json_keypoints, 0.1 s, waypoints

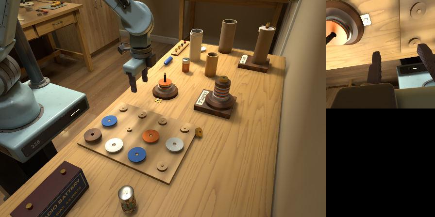R 447 245 99, 1 1 -100, -1 -100 -1, 58. Camera 785 -280 473, -35 69 -63, 90 44 -2
{"arm": {"points": [445.9, 244.5, 218.7, 447.4, 284.4, 99.0, 446.6, 206.4, 98.4]}}

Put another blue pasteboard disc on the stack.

{"arm": {"points": [422.1, 172.4, 195.2, 422.8, 212.3, 75.6, 421.9, 134.9, 74.9]}}
